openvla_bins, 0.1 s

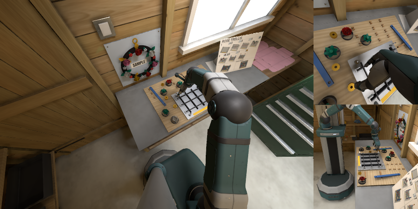R 177 -81 804, -37 72 59, 50 -38 78, 38, tips 15 9 124, 15 81 125, 6 44 75. Base. Head 63 63. Camera 1585, 0 -46 -89

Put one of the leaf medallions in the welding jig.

120 123 131 137 121 109 83 128 125 128 128 125 128 128 128 128 128 128 128 128 128
